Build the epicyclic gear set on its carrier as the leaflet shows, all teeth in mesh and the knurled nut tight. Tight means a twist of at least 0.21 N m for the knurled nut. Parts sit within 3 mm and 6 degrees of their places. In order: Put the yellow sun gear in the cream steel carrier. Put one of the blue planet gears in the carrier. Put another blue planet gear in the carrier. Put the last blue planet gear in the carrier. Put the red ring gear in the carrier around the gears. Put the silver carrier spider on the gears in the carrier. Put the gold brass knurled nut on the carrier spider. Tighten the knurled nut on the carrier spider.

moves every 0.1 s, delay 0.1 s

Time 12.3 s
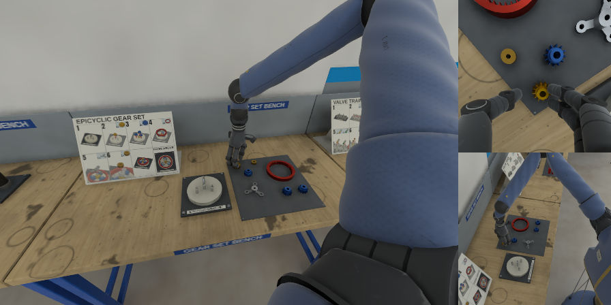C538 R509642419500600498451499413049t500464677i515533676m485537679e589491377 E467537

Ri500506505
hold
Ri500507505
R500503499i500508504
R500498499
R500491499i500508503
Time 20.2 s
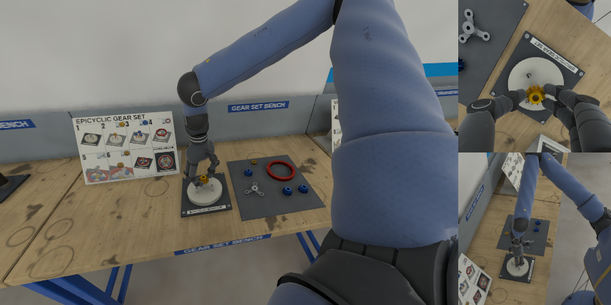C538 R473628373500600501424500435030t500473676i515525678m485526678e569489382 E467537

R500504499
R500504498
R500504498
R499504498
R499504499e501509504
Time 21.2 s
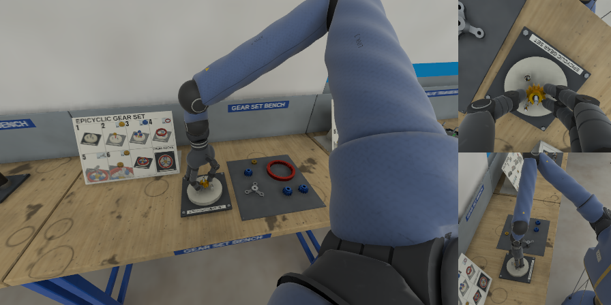C538 R473634373500600500424500435030t500473676i515525678m485526678e567493384 E467537

R500504499
R500504498
R500504498
R499504499
R500504499
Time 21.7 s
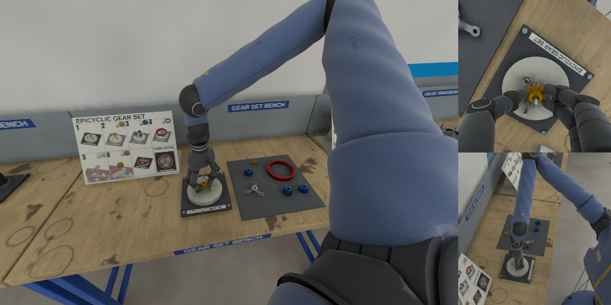C538 R473637373500600500424500435030t500473676i515525678m485526678e566494385 E467537

R500504499t500508498m500494498
R500503499t500507498i500494499
R500499499
Rt500509497i500493498m500494498
Ri500493498
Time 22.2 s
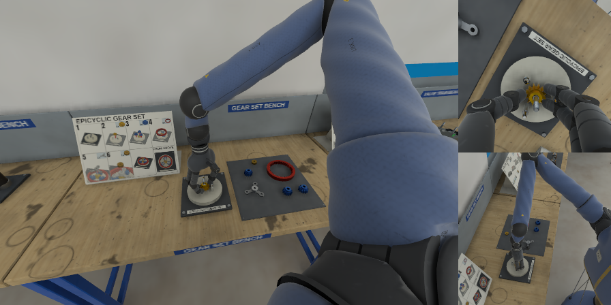C538 R473638373500600500424500435030t500473676i515526678m485526678e566495385 E467537

hold
Rt500508498
hold
hold
Rt500504499i500497499m500497499
Rt500500499i500501500m500501500
Rt500498500i500502500m500502500
Rt500497500i500503500m500503500
hold
Rm500502500
R499498498i500502500m500502500
Ri500502500
Rm500502500
Ri500502500
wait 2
R500492499
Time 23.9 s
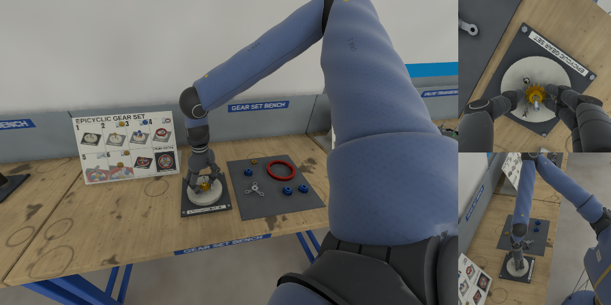C538 R473638373500600500424500435037t500470676i515529678m485530678e565495385 E467537

R500484499
R499472498i500501501
R500461498500501500500
R509461504500505500500t500499500m500499500e525487487
R525471513500509500500t500498500i500500499m500500501e539498489
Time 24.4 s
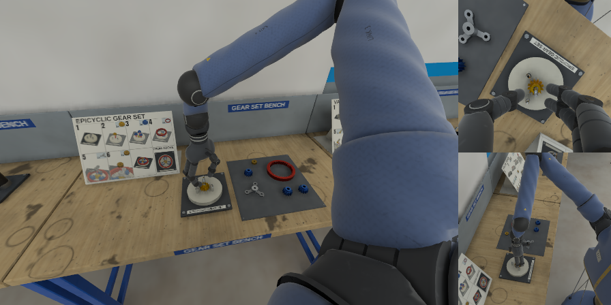C538 R475623374500600501422500437038t500470676i515531679m485530678e573487380 E467537

R538485521499511499500t500492500i500506499m500507500e547508492
R545496525499512499500m500507500e549515493
R546502526500512499500e548517492
R546503525501512499500e547520491
R546507524501512499500
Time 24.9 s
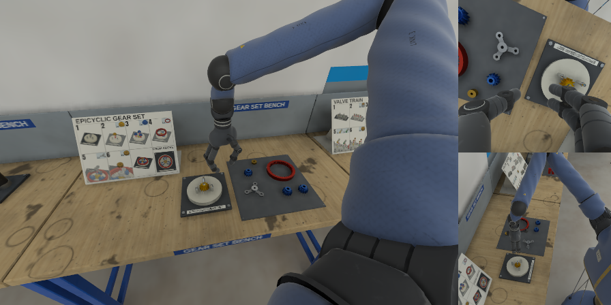C538 R498620388499600500410499456052t500462676i515537678m485537678e600494374 E467537

R546512524501512499500
R543518523500512499500
R537522521500511499500
R528521515501508498500e519523500
R519516510
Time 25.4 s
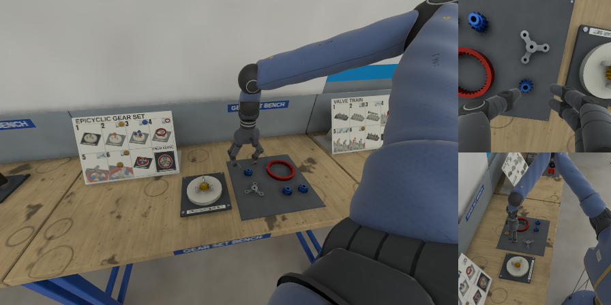C538 R518629399499600499403499474053t500462676i515537678m485537678e616504370 E467537

R510509504
hold
R500498499
R500498499
hold
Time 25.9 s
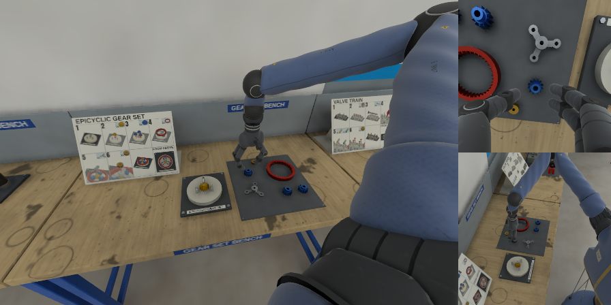C538 R522633402501600500403501475053t500462676i515537678m485537678e619509370 E467537

hold
R500500499
R500506498
R500512498
R501518498
R501520499
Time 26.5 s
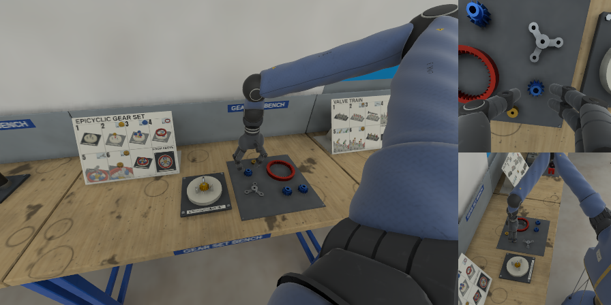C538 R522637402501600500403501475053t500462676i515537678m485537678e618510371 E467537

R500517499
R500513498
R500506498
hold
hold
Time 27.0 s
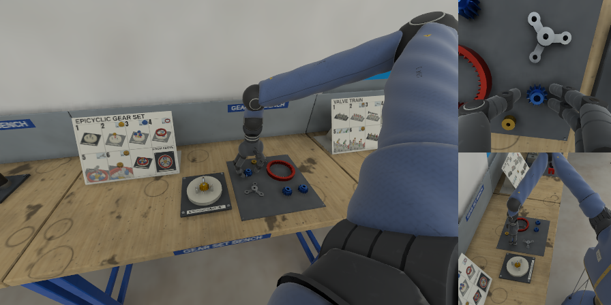C538 R523645401501600500403501475053t500462676i515537678m485537678e617513373 E467537

Rt500504500i500496500m500496500
Rm500495500
Rt500504500i500495500m500495500
Rt500504500i500496500m500495500
Rt500504500i500496500m500495500
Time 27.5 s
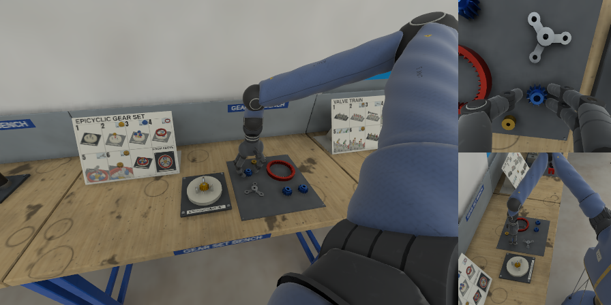C538 R523645401501600500403501475043t500467676i515532678m485532678e617513373 E467537

Rt500504500i500496500m500495500
Rt500504500i500496500m500495500
Rt500504500i500496500m500495500
Rt500504500i500496500m500495500
Rt500499500i500496500m500501500
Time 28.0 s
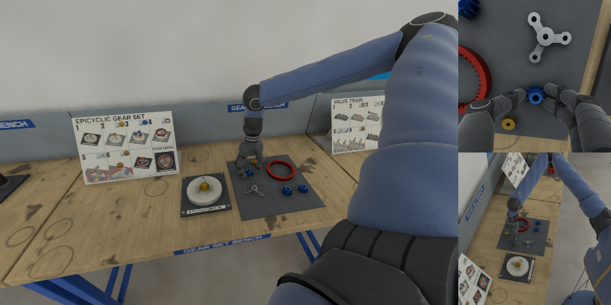C538 R523644401501600500403501475033t500472676i515527678m485526678e617513373 E467537

Rt500502499i500499499m500498499
Rt500506498i500497499m500495498
Rt500510497i500495498m500492498
Ri500494498
hold
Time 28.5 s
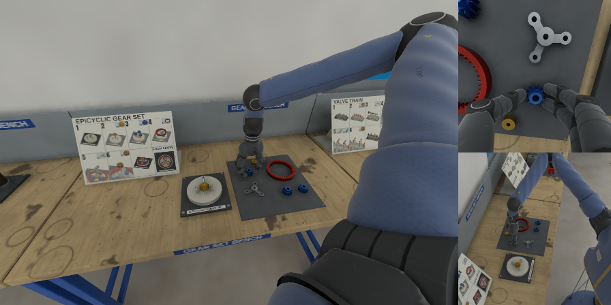C538 R523645401501600500403501475030t500473676i515526677m485525678e617513373 E467537

hold
R499489499
R498479499i500494499
R492468496500503500500e502492495
R484461492500506500500
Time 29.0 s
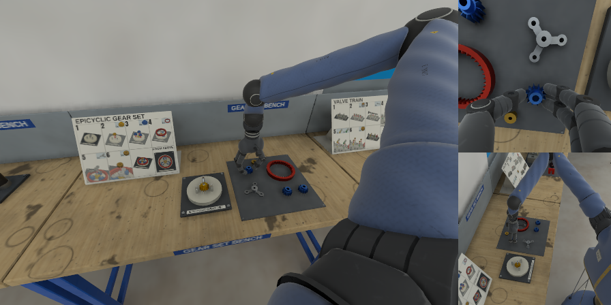C538 R521637401500600500403500477030t500473676i515526678m485525678e618510372 E467537

R472461488500507500500
R462465485500508500500
R455473483500508499500
R453481481499508500500e458480511
R450489480499508500500e458487514
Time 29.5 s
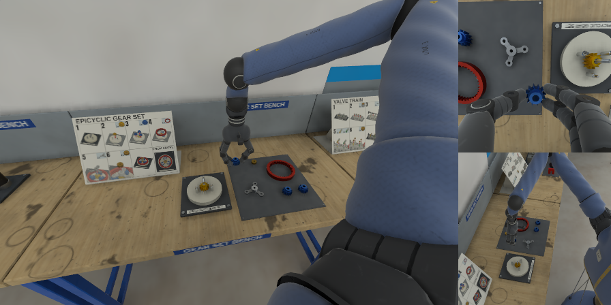C538 R503621394501600501401501490030t500473676i515526678m485525678e605497373 E467537

R451496480500508501500
R450499480500508501500
R451499481500508501500
R460505484500506501500e463501511
R472512488500504501500
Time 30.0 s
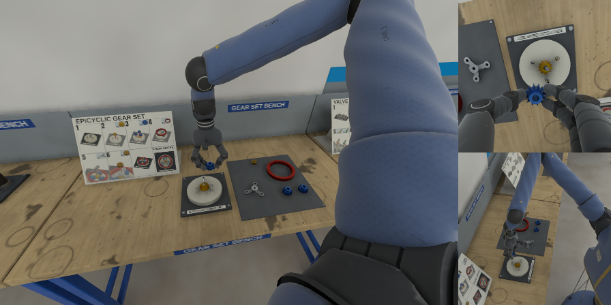C538 R475621383502600501400502506030t500473676i515526678m485525678e574489380 E467537

R486514494
R495512497
R499507498
hold
hold
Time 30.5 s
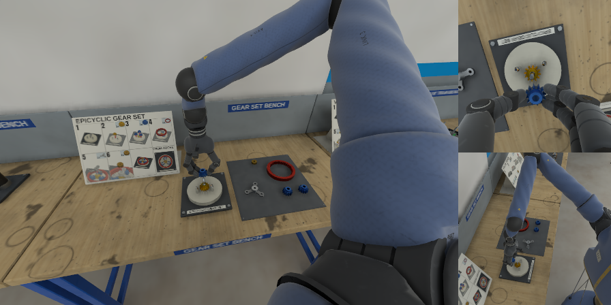C538 R471627381501600500400501507030t500473676i515526678m485525678e569491383 E467537

R500498499
hold
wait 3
R500499498
R500501498
R500503498
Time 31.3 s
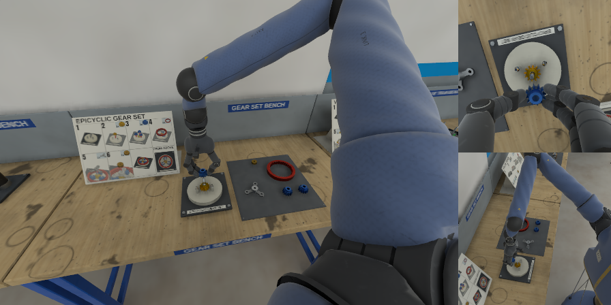C538 R472627381500600500400500507030t500473676i515526678m485525678e569492383 E467537

R500504499
R500504499
R500503498
R499503498
R499504498
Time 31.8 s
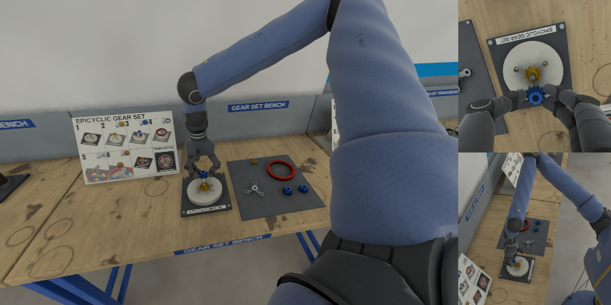C538 R472630381501600500400501507030t500473676i515526678m485525678e569493384 E467537

R500504499
R500504499
R500504499
R500504498
R500504498
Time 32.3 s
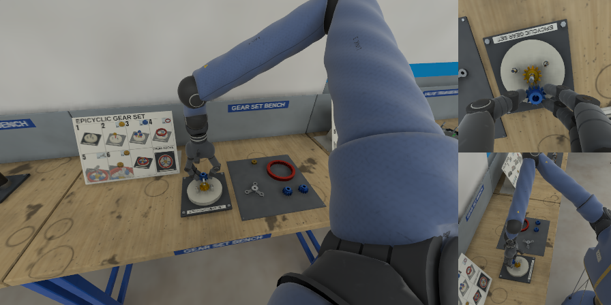C538 R472633381500600500400500507030t500473676i515526678m485525678e568494385 E467537

R500503499
R500503499
R500504498
R500504498
R500504499e502509504
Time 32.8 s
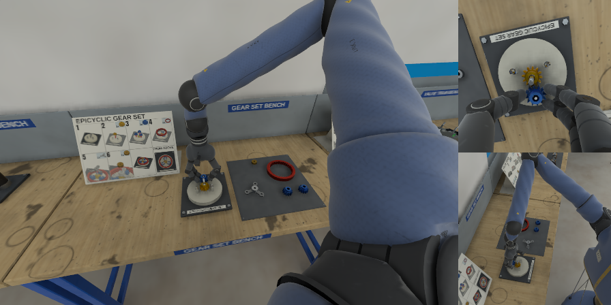C538 R472636381500600500400500507030t500473676i515526678m485525678e567496386 E467537

R500504499
R500504499
R500503498
R500502498
hold
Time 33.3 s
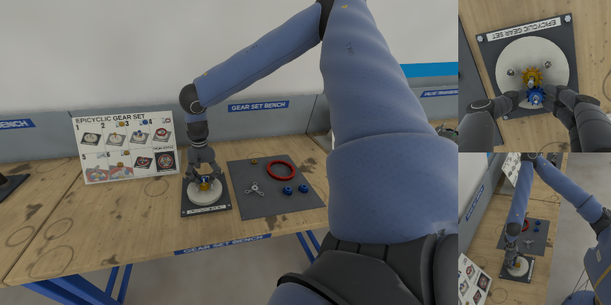C538 R472638381500600500400500507030t500473676i515526678m485525678e566498387 E467537

R500500499
hold
hold
R500499499
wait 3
Rt500505499i500496499m500495499
Rt500501500i500499500m500499500
R500500498t500499500i500501500m500501500
Rt500498500i500503500m500503500
Rt500498500
Rt500498500
Rt500499500m500502500
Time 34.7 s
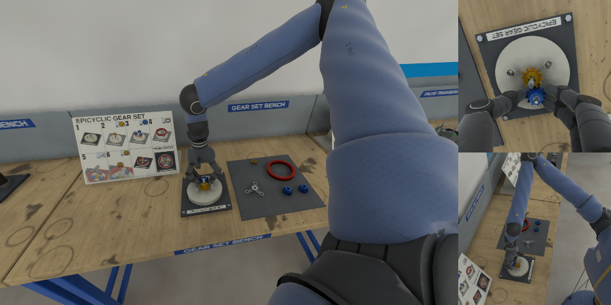C538 R472638381500600500400500507035t500471676i515528678m485527678e566498387 E467537

Ri500501500
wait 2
Ri500502500
R499498499m500502501
R499495499
R499487499i500500501m500501500
R500477498
R500466498t500499500
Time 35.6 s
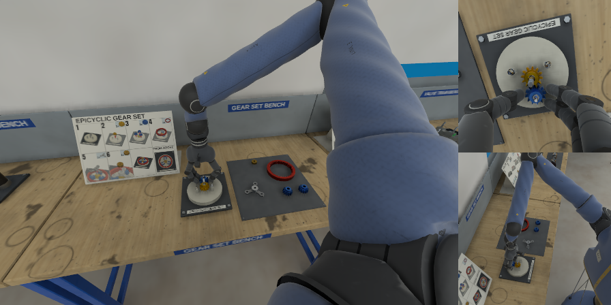C538 R472635381500600500400500507038t500470676i515530678m485530678e568495385 E467537

R506461498500497500500e518485488
R520466497499491500500e531490487
R535477496499487500500t500493500i500506499m500507500e542496486
R546489494500485500500t500492500i500507499e550504486
R551498494500485499500i500506500m500506500e553512488
